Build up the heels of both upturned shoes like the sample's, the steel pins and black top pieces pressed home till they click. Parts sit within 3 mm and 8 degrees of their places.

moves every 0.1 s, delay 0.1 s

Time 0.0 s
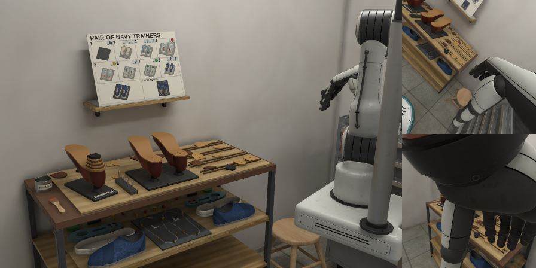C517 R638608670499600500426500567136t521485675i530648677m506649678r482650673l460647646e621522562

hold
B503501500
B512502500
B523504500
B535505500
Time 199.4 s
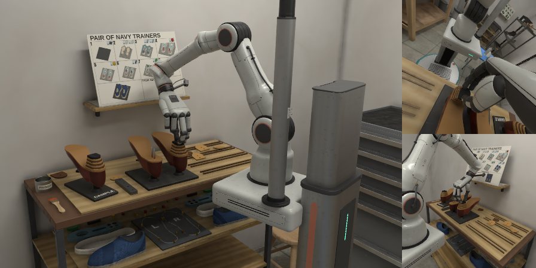C517 R475639673499600500548501412021t520543675i534581677m509589677r486560580l469559572e526534637

R501520501
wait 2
R501514501t503516496i498492497m500494497r500501500
R501508501t504521494i497490496m500491496
R501504501i497489496r500501499
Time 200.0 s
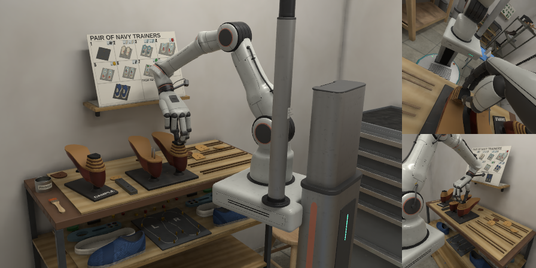C517 R475639673499600501548501412021t520543675i534581677m509589677r486560580l469559572e526534637

R501501500t504521494
R501499500
R501498500
hold
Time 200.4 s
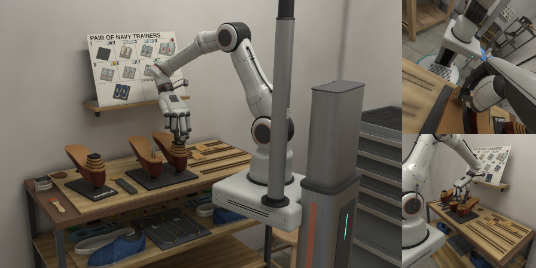C517 R475639673500600500549500413021t520543676i534582677m509589677r486561580l469559572e526534637

R501498500
hold
hold
hold
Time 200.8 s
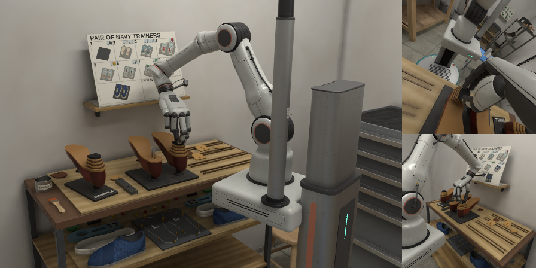C517 R475639673500600499549500413021t520543676i534582678m509589677r486561580l469559572e526534637

R501497500
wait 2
Ri498489496
R501498500t503515496i498494498m500494497r500499502l501499502
Rt502504499i499505499m500501499r500497509l501498504
Rt501496501i500512500m500505500r500498507l501497510
Rt501494501i500513500m500505500r500498511l500498506
R502498499i501509501m500505501
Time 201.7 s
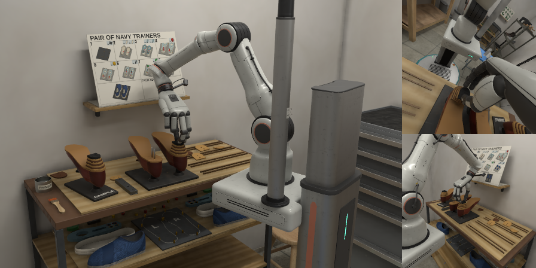C517 R475639673500600500549500413030t521541676i534592677m509593677r486558588l469556580e526534637

R502494499m500502501r500498504l500500503
R503489501500498500500t500497500i500502500m500503500r500500502
R508488510501491500500t500492500i500507500m500508500
R515491519501483499500t500490500i500510500m500510500l501500502
